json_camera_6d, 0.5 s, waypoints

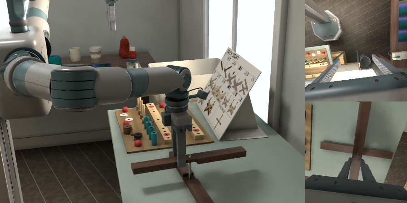R 81 177 1216, 6 94 35, 24 33 -91, 36. L -206 -384 2020, 4 94 34, -19 -33 93, 128. Base. Camera 673, -4 -94 -34
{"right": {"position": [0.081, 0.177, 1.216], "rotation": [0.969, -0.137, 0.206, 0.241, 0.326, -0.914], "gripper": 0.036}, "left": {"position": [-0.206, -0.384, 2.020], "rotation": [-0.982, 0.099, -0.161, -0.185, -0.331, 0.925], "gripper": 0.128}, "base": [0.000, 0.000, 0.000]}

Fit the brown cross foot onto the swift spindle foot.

{"right": {"position": [0.083, 0.217, 1.231], "rotation": [0.969, -0.139, 0.206, 0.241, 0.326, -0.914], "gripper": 0.024}, "left": {"position": [-0.206, -0.384, 2.020], "rotation": [-0.982, 0.100, -0.160, -0.185, -0.331, 0.925], "gripper": 0.128}, "base": [0.000, 0.000, 0.000]}
